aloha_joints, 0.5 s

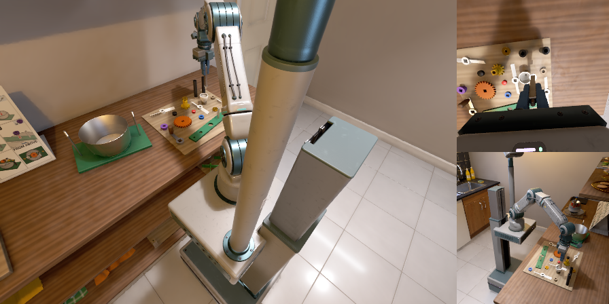R joints 32 43 -1 69 0 69 -30, 591 -332 180, 0 -1 -100, -4 -100 1, 12. Torso joints 509. Base. Camera -166 336 678, 43 -52 -74, -72 -69 6
[0.551, 0.742, -0.012, 1.196, 0.003, 1.197, -0.519, 0.11, 0.509, 0.000, 0.000, 0.000]

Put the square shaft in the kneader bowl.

[0.346, 0.629, -0.011, 1.345, -0.003, 1.159, -0.270, 0.00, 0.509, 0.000, 0.000, 0.000]
